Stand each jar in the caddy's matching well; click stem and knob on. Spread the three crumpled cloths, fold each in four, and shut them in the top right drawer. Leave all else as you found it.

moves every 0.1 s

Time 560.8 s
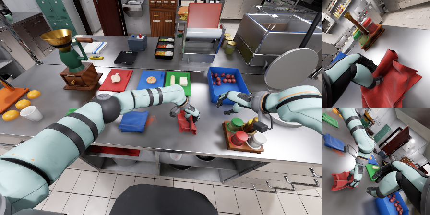C550 R557592324486597522449474582023t513522604i518557606m503557605e630563248 L537639342501600499401501514005t513469602i517452604m503451604e455575310 E506546

L499485498t501491497
L499482499t501490497i500507498m500503499
L498483499
L499485499m501504499
L499489499t501489496i499508497
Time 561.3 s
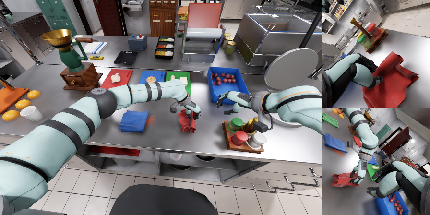C550 R557592324486597522449474582023t513522604i518557606m503557605e631563248 L537631341501600499401501514003t513469603i518453604m503452604e452570312 E506546

L499492499
Lm500504499
hold
Lt501488496
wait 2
L498495499i500509497m500504498
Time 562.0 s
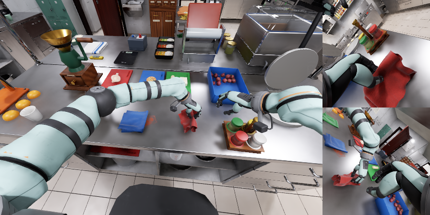C550 R557592324486597522449474582023t513522604i518557606m503557605e630563248 L537629341501600499401501514003t513469603i517453604m504453604e452569312 E506546

L497491499
L496486499t501487495
L496481498
L494476498500499500500m500505498
L491474497500498500500e488481505
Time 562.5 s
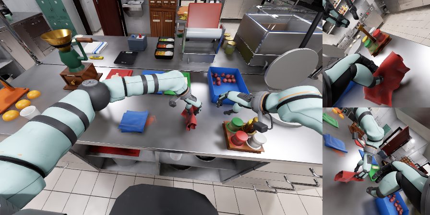C550 R557592324486597522449474582023t513522604i518557606m503557605e630563248 L535620341501600500401501513003t514469603i518454605m503454604e449565314 E506546

L487476494500495500500
L483479490500493500500
L480484487500491500500
L478487486500489500500
L478488485500488500500
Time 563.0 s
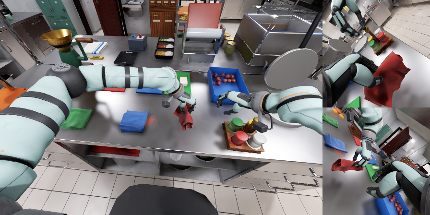C550 R557592324486597522449474582023t513522604i518557606m503557605e631563248 L526611336501600501400501496003t513469603i518454605m503454604e435553316 E506546

L478488485500488500500
L479488484499489500500
L479489485499489500500
L480490486500490500500
L483491488500491500500
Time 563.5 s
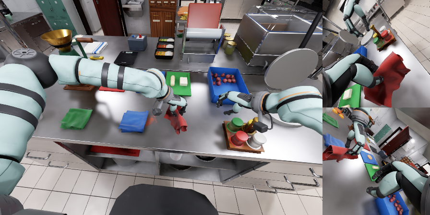C550 R557592324486597522449474582023t513522604i518557606m503557605e631563248 L515606328501600501403501476003t513469603i518454605m503454604e422542314 E506546

L488493492499494500500
L493495495499496500500
L496497497
hold
hold
